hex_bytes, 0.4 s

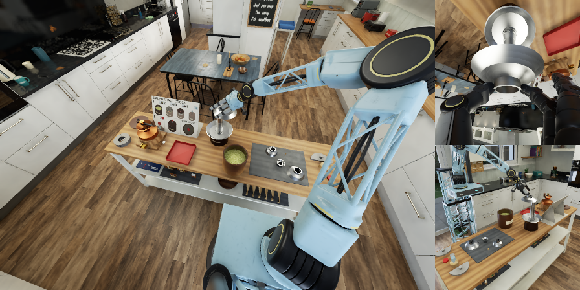R 55 614 768, -42 77 49, -78 -2 -63, 50, tips 0 -38 176, 30 97 176, 0 35 178, -30 103 174. Base. Camera 994, 0 80 60, 100 0 0

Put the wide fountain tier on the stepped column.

6B7867947800800800C51800800800800800800800800800800800800800800800
